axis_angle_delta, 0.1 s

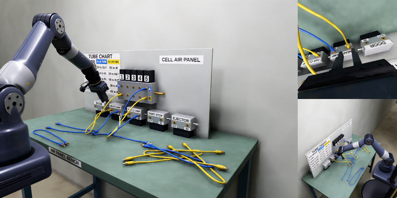R 663 241 130, 46 2 -89, -4 100 0, 28. Base. Camera -146 -756 390, 76 62 -20, 63 -77 -1

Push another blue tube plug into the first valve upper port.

position: -1.3 -1.5 2.7; rotation: -0.02 0.02 -1.00 3.5
